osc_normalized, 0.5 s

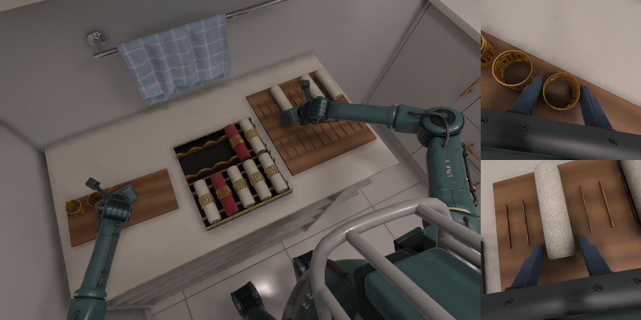R 640 -272 33, 57 -2 -82, -2 -100 0, 54. L 619 385 29, 64 11 -76, 17 -99 0, 55. Base. Camera 168 171 893, 40 -20 -90, -44 -90 0

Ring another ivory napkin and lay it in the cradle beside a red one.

[0.000, 0.001, -0.003, 0.000, 0.000, 0.000, 0.52, 0.000, 0.001, -0.003, 0.000, 0.000, 0.000, 0.41, 0.000, 0.000, 0.000]
